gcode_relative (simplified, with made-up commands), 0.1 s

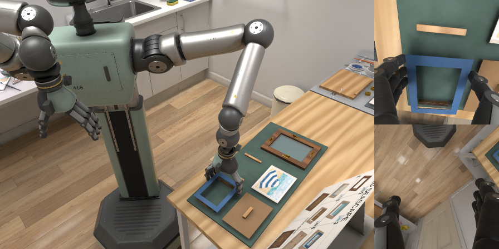R 411 3 400, 0 0 -100, 0 100 0, 126, tips 0 -75 145, 23 74 147, 0 74 147, -23 74 147. L 327 453 41, -2 -2 -100, 69 72 -3, 106, tips 0 65 144, 23 -58 147, 0 -58 147, -23 -58 147. Base. Camera 1032 339 904, -78 -1 -63, 3 100 -6

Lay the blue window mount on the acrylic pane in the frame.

T2 G91 G1 X-8.1 Y11.9 Z7.5 A-0.1 B0.6 C3.8 S91.0
